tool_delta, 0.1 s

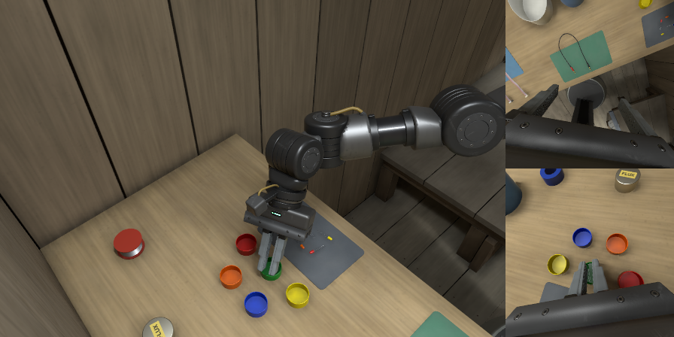R -3 678 401, -23 83 -51, -90 1 43, 11. L 337 439 234, 0 100 0, -7 0 100, 110. Camera 1531, -3 73 68, 100 5 0

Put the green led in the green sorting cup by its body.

R506500482500500500529 L500500500
